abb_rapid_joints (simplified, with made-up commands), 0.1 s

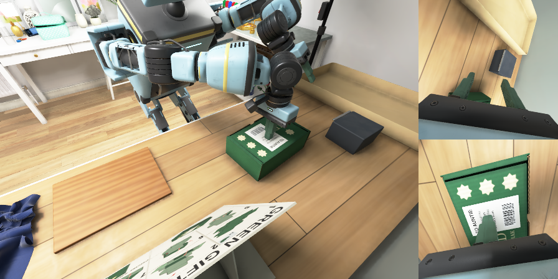R joints 133 -2 -100 42 -77 89 -45, 660 -21 93, 2 1 -100, -100 3 -2, 0. L joints 154 31 -113 105 -106 87 -12, 606 204 179, 54 35 -76, 82 -2 57, 60. Torso joints 294. Base. Camera 888 -439 503, -57 44 -69, 63 77 -2
T_ROB_R: MoveAbsJ [132.9,-2.0,-99.8,41.8,-77.3,88.7,-45.3], v10, fine, tool0;
T_ROB_R: g_MoveTo 0.0;
T_ROB_L: MoveAbsJ [154.3,30.8,-112.7,105.1,-106.1,86.7,-12.5], v10, fine, tool0;
T_ROB_L: g_MoveTo 59.6;
Set_torso [294.1];
Set_base [0.0,0.0,0.0];

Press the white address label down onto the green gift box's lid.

T_ROB_R: MoveAbsJ [136.3,-1.0,-98.3,41.8,-76.3,92.0,-45.9], v300, fine, tool0;
T_ROB_R: g_MoveTo 12.0;
T_ROB_L: MoveAbsJ [154.4,30.8,-112.7,105.2,-106.1,86.7,-12.4], v20, fine, tool0;
